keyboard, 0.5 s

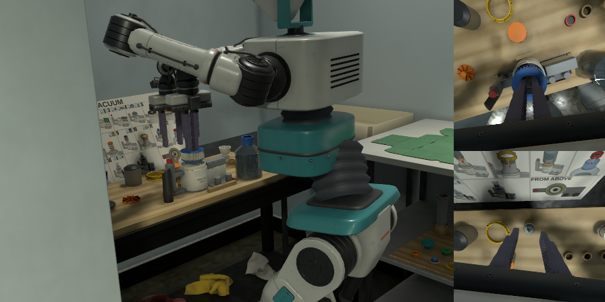R -207 392 1645, 0 100 0, 86 0 51, 43. L -124 363 1440, 0 100 0, 86 0 51, 11. Base. Camera 512, -1 25 97, 100 6 0

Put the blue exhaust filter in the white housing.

R> f14 L> f9 z2
